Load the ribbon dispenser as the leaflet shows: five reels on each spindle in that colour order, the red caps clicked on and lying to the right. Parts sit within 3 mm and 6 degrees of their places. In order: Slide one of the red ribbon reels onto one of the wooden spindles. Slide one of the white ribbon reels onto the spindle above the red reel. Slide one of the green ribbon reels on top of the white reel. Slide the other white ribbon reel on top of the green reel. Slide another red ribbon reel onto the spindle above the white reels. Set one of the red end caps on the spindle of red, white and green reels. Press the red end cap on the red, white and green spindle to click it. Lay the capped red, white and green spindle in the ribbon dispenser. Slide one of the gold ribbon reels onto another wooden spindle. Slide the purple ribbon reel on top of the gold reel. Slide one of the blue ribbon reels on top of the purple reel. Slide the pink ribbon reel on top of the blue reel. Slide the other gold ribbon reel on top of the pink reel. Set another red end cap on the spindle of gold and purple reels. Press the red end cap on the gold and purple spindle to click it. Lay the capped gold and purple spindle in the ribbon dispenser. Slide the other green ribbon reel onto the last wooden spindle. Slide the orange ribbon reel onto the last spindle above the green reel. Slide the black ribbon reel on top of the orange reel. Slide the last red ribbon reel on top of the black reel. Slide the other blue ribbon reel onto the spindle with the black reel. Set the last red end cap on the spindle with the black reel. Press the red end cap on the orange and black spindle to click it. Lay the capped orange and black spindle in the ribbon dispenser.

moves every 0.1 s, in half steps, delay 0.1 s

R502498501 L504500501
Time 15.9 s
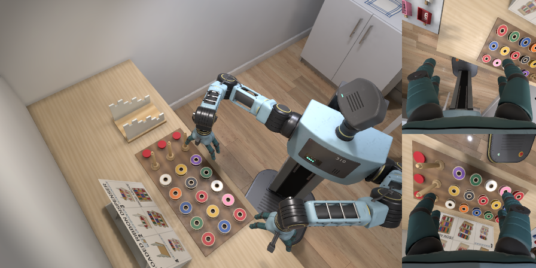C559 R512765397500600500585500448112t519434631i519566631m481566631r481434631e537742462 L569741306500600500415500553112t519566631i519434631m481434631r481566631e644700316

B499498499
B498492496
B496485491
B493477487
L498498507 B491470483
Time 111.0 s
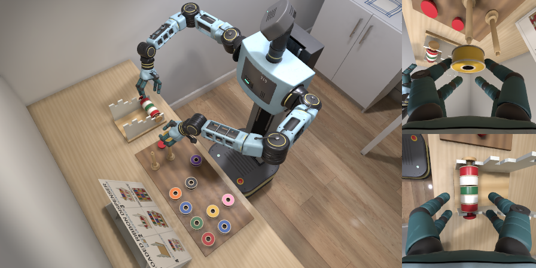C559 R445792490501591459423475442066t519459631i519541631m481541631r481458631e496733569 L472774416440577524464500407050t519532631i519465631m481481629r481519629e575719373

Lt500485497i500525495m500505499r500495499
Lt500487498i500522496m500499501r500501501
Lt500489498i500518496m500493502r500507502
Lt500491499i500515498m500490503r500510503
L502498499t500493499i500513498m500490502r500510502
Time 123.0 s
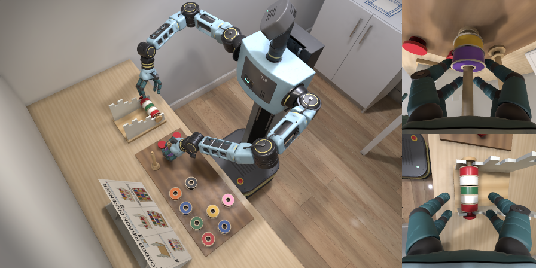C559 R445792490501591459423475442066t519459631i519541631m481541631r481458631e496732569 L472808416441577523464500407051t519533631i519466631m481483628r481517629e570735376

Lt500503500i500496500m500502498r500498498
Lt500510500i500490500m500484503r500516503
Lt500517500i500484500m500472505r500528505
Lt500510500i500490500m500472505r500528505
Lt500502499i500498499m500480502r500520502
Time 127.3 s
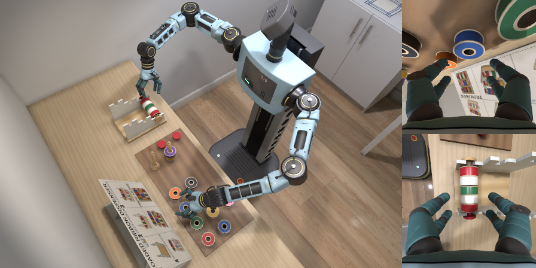C559 R445792490501591459423475442066t519459631i519541631m481541631r481458631e496732569 L493813350436577509487500401072t519544631i519455631m481456631r481544631e597741362

L502532501
L502542501
L501538502
L502526501
hold
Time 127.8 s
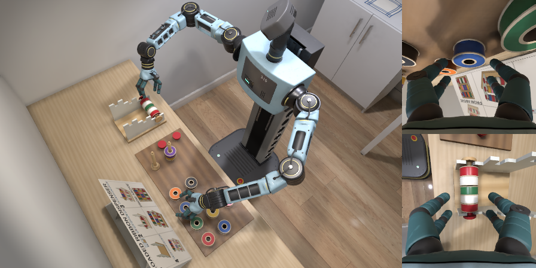C559 R445792490501591459423475442066t519459631i519541631m481541631r481458631e496732569 L493818350436577509486500401072t519544631i519455631m481456631r481544631e596745363

hold
hold
hold
Lt500489500i500511500m500512500r500489500
hold
Lt500489500i500511500m500512500r500489500
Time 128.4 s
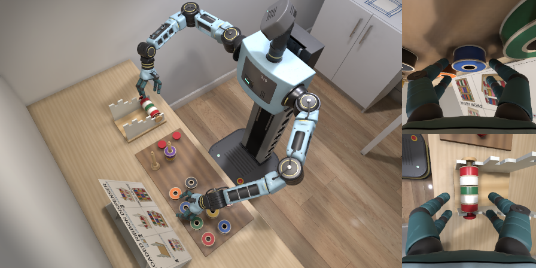C559 R445792490501591459423475442066t519459631i519541631m481541631r481458631e496732569 L493820350436577509487500401064t519539631i519459631m481460631r481540631e596746363

Li500510500m500505500
Lt500500499i500500499m500505500r500495500
Lt500499500i500502500m500501500r500498500
Lt500490498i500514497m500513497r500487497
Lt500481496i500527494m500525493r500475493
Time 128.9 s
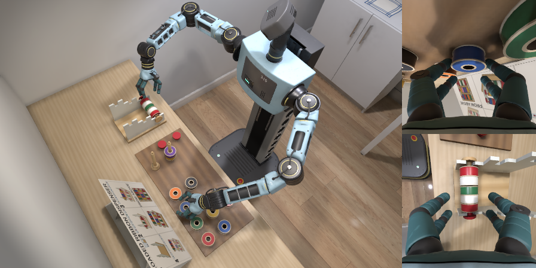C559 R445792490501591459423475442066t519459631i519541631m481541631r481458631e496732569 L493820350436577509487500401054t519534631i519464631m481469631r481531631e596746363

Lt500476493i500535489m500532488r500469488
Lm500523491r500477491
L501484504498502501500t500478495m500511496r500489496
L498460509498504501500t500484497i500527493m500498502r500502502
L494434522500506500500t500488499i500521496m500493504r500507504
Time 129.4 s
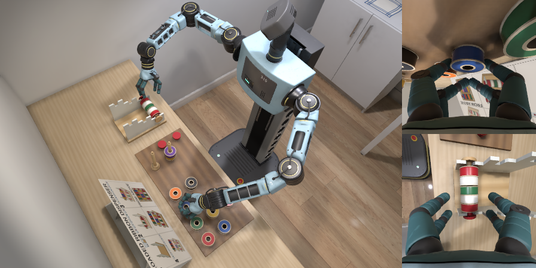C559 R445792490501591459423475442066t519459631i519541631m481541631r481458631e496732569 L493819350436577509486500401048t519531630i519466631m481494624r481506624e596745363

L488414547500508500500t500490499i500516497m500489504r500510504
L480406568500510500500t500492499i500513498m500488504r500512504
L474406586500512500500t500493499i500511499m500489503r500511503
L472416595502514499500t500494499i500509499m500492502r500509502e480448502
L472426595502514499500t500492499i500513498m500498500r500502500
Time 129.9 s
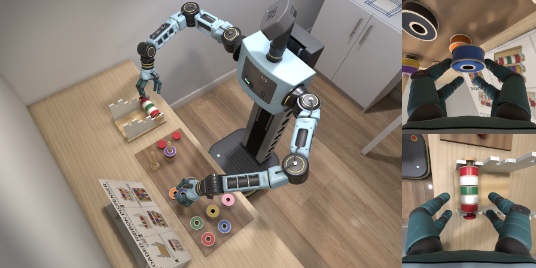C559 R445792490501591459423475442066t519459631i519541631m481541631r481458631e496732569 L490804360437577512481499402050t519532631i519465631m481482629r481518629e597736361

L476440586502512499500t500489499i500518497m500505499r500495499
L481454567t500485497i500525494m500512496r500488496
L483462559501506502500t500484496r500488496
L484462561500508500500t500486497i500523495m500506498r500494498
L479456574500510500500t500490498i500518497m500497501r500503501
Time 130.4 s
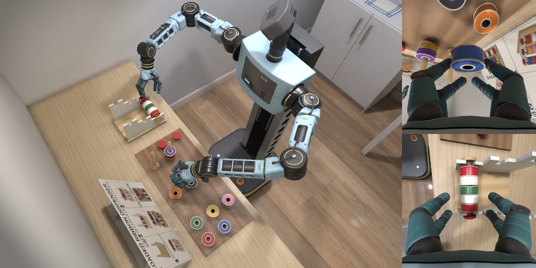C559 R445792490501591459423475442066t519459631i519541631m481541631r481458631e496732569 L485792376438577516474500403049t519531631i519465631m481488627r481513627e592728362

L474446592500512500500t500492499i500515498m500492503r500508503
L467442605501512502500t500494499i500512498m500490503r500510503
L465440614501512502500t500495500i500510499m500491503r500509503
L466446615t500494499r500506501
L468450615502506499500t500491499i500515498m500501500r500500499
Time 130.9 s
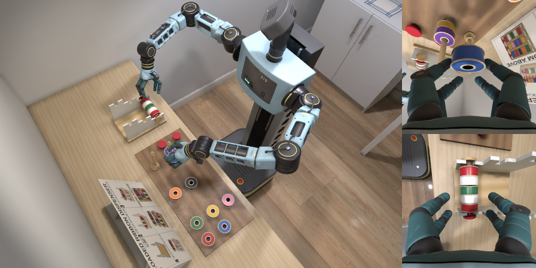C559 R445792490501591459423475442066t519459631i519541631m481541631r481458631e496732569 L478782395439577521467500406051t519532631i519465631m481481629r481519629e585722366

L471460604502504499500t500488498i500519497m500507498r500493498
L476470586500504500500t500486497i500522495m500510496r500490497e453474538
L485482558m500508497r500492498
L492490531t500488497i500519496m500502499r500498499
L499496513t500490498i500516497m500497501r500503501
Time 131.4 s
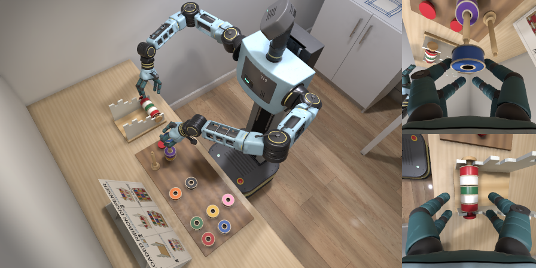C559 R444792490501591459423475442066t519459631i519541631m481541631r481458631e496732569 L472774415440577523464500407049t519531631i519465631m481487627r481513627e575716374

Lt500492499i500513498m500493502r500507502
Lt500494499i500511498m500492502r500508502
Li500511499m500494502
Lt500492499i500514498m500499501r500501501
Lt500488498i500520497m500506499r500494499
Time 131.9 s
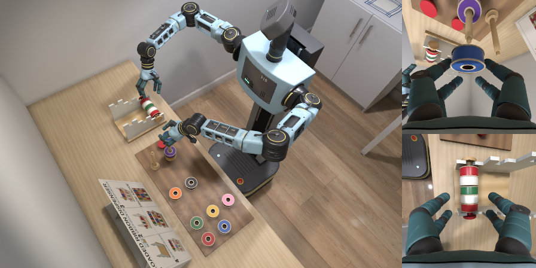C559 R445792490501591459423475442066t519459631i519541631m481541631r481458631e496732569 L472774416440577523464500407051t519532631i519465631m481480629r481521629e574716374

Lt500485497i500525495m500511497r500489497
Li500524495m500509497r500491497
Lt500487498i500520496m500503499r500497499
Lt500490498i500516497m500496501r500504501
Lt500492499i500513498m500492502r500508502
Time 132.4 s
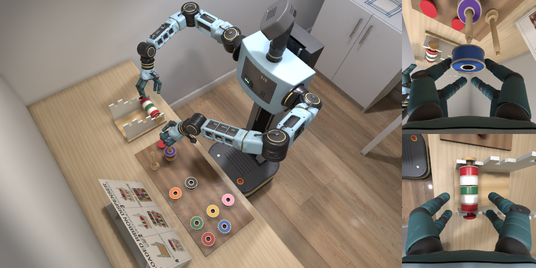C559 R445792490501591459423475442066t519459631i519541631m481541631r481458631e496732569 L472774416440577523464500407049t519531631i519466631m481489627r481512627e574716374

Lt500493499i500511498m500491502r500509502
Lt500494499i500509499m500492502r500508502
L506500498t500493499i500512498m500497501r500503501
Lt500490498i500518497m500504499r500496499
Lt500486497i500524495m500511497r500489497
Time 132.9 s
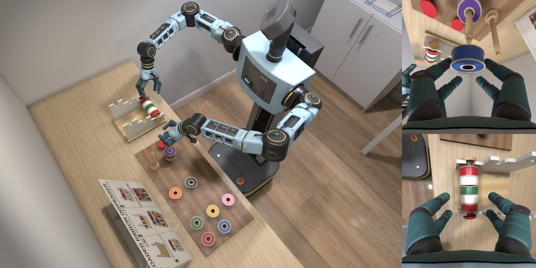C559 R445792490501591459423475442066t519459631i519541631m481541631r481458631e496732569 L472774416440577523464500407051t519532631i519465631m481479630r481521630e574716374

Lt500485497
L502498499t500486497i500522495m500506498r500494498
Lt500489498i500519496m500499500r500501500
L502500499t500492499i500513498m500492502r500508502
L502516499t500494499i500511499m500490503r500510503
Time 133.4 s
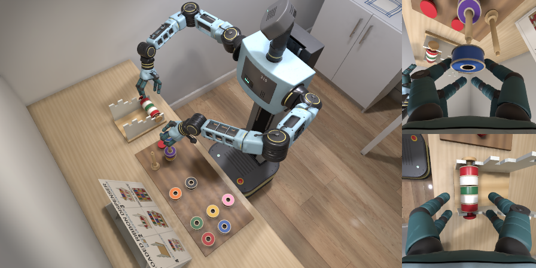C559 R445792490501591459423475442066t519459631i519541631m481541631r481458631e496732569 L472774416440577523464500407050t519531631i519465631m481488627r481513627e574716374

L499534498499500498500t500495500i500510499m500490503r500510503
L499546498t500493499i500512498m500496501r500504501
L500550500t500490498i500517497m500503499r500497499
L502550499t500486497i500522495m500510497r500490497
L504556501t500485497i500524495m500511497r500489497
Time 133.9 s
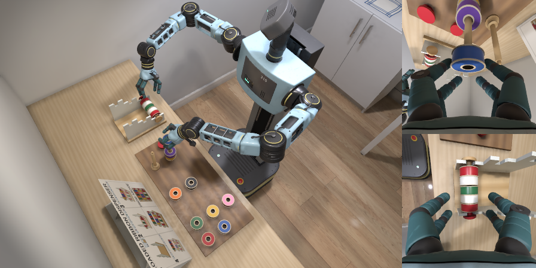C559 R445792490501591459423475442066t519459631i519541631m481541631r481458631e496732569 L471781416441577523463500407050t519531631i519465631m481480629r481520629e573719375

L504572499t500486497i500522495m500507498r500493498
L504588499t500488498i500519497m500501500r500499500
L504588499t500491499i500515498m500494502r500506502
L504576501t500493499i500513498m500491502r500509502
L504548501t500494499i500511498m500491502r500509502
